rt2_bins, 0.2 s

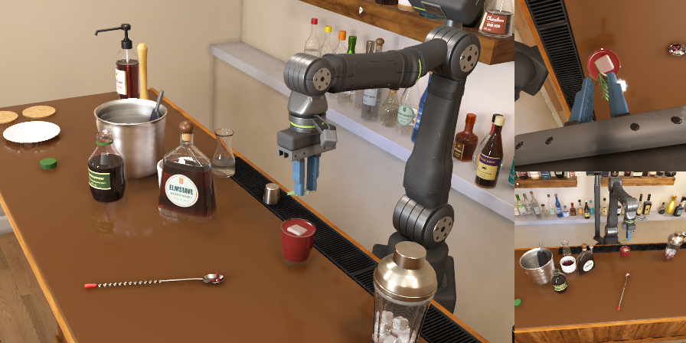R 345 -257 177, 5 6 -100, 76 -65 0, 21. Camera 1434 -117 747, -88 -19 -44, -23 97 4

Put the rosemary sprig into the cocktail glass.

0 124 139 125 137 119 153 210
